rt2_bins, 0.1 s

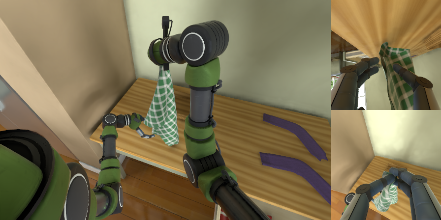R 556 210 1309, 76 35 -55, 43 -90 3, 0, tips 0 10 138, 12 16 146, -12 14 146. L 548 270 854, 11 -83 -54, 96 -4 26, 30, tips 0 24 146, 12 -23 147, -12 -23 147. Base. Head 21 47. Camera 108 31 1566, 64 24 -73, 36 -93 0

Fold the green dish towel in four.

0 128 128 128 128 128 128 255 128 128 128 128 128 128 128 128 128 127 127 128 128 128 128 199 128 126 128 128 130 128 128 129 128 128 128 128 128 128
